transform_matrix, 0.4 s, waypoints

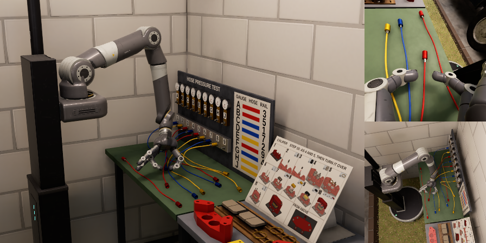R 416 -105 58, -32 -63 -71, -93 35 11, 29, tips 0 -27 158, 30 124 157, 0 25 160, -30 124 157. Base. Camera -509 -1946 830, 47 85 -26, 88 -48 -1
matrix: -0.179 -0.930 -0.320 0.416 -0.696 0.350 -0.627 -0.105 0.695 0.111 -0.710 0.058; gripper: 0.029; thumb: 0.000 -0.027 0.158; index: 0.030 0.124 0.157; middle: 0.000 0.025 0.160; ring: -0.030 0.124 0.157
base: 0.000 0.000 0.000

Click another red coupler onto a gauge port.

matrix: -0.263 -0.878 -0.401 0.396 -0.666 0.466 -0.583 -0.135 0.698 0.114 -0.707 0.048; gripper: 0.030; index: 0.030 0.124 0.158; middle: 0.000 0.026 0.161; ring: -0.030 0.123 0.158
